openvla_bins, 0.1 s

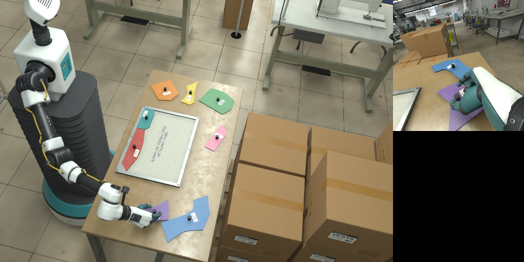R -182 339 1595, 38 -3 93, 81 49 -31, 23, tips 15 20 124, 15 73 126, 6 44 74, -10 40 66, -21 39 59. Base. Camera 1517, 8 -62 -78

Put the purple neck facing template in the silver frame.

128 131 131 128 128 128 43 128 128 128 128 128 128 128 128 128 128 128 128 128 128 128 128 128 128
